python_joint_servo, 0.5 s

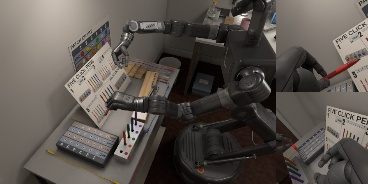R joints 96 9 -74 46 120 -59 28, 629 91 1058, -44 72 -53, 89 42 -17, 4, tips 15 33 124, 16 61 125, 6 43 75, -10 40 66, -21 39 60. L joints 52 -3 32 103 20 -79 -33, 641 332 1018, 64 -11 -76, -76 5 -65, 0, tips 15 -37 125, 16 -56 126, 6 -44 67, -10 -42 59, -22 -41 53. Torso joints 228. Base. Camera 441 916 1695, 10 -71 -70, -99 -14 0
right.servo_j([1.680, 0.163, -1.287, 0.799, 2.094, -1.032, 0.485])
right.gripper.move(0.004)
right.move_thumb(0.015, 0.033, 0.124)
right.move_index(0.016, 0.061, 0.125)
right.move_middle(0.006, 0.043, 0.075)
right.move_ring(-0.010, 0.040, 0.066)
right.move_little(-0.021, 0.039, 0.060)
left.servo_j([0.911, -0.058, 0.553, 1.796, 0.344, -1.374, -0.575])
left.gripper.move(0.000)
left.move_thumb(0.015, -0.037, 0.125)
left.move_index(0.016, -0.056, 0.126)
left.move_middle(0.006, -0.044, 0.067)
left.move_ring(-0.010, -0.042, 0.059)
left.move_little(-0.022, -0.041, 0.053)
torso.move(0.228)
base.move(0.000, 0.000, 0.000)

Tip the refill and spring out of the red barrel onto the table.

right.servo_j([1.679, 0.162, -1.287, 0.797, 2.094, -1.032, 0.484])
right.move_little(-0.021, 0.039, 0.059)
left.servo_j([0.881, 0.000, 0.495, 1.793, 0.337, -1.428, -0.499])
left.move_thumb(0.016, -0.045, 0.123)
left.move_index(0.017, -0.049, 0.124)
left.move_little(-0.021, -0.041, 0.053)
